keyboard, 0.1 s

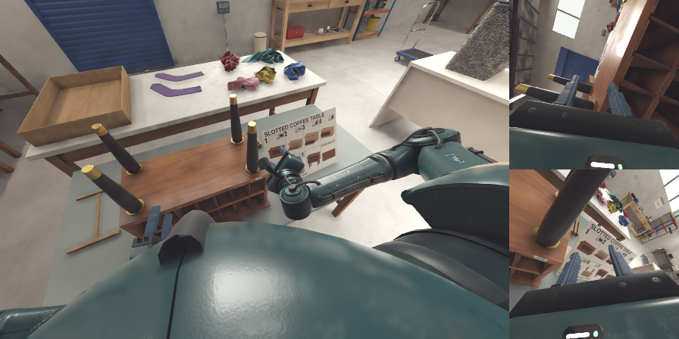R 73 411 368, -8 35 93, 47 -81 35, 52. L -259 457 196, -15 -3 99, 12 99 5, 52. Base. Head -17 52. Camera 747, 0 79 61, 100 0 0

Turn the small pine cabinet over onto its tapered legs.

R> a7 f7 s6 i2 q3 l2 L> a6 f13 s7 k1 q1 j2
